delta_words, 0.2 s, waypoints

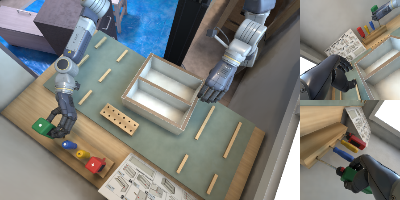R -305 642 116, -60 18 -77, 79 6 -61, 36, tips 12 19 124, 20 70 126, 3 70 126, -13 70 122, -29 69 109. L 245 582 260, -9 99 -15, 52 17 83, 33, tips 15 -22 124, 21 -71 125, 4 -71 125, -12 -71 122, -27 -73 109. Base. Camera 840, 7 93 35, 100 -7 0

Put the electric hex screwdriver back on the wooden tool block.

R left 3 down 14 away 2 tipaway 1 close 15t506533491i500484496m501490497r501496499l501498500 L left 1 near 1 tipaway 0 open 1t500500500i499501500m500500500r500500500l499500499 B500500500
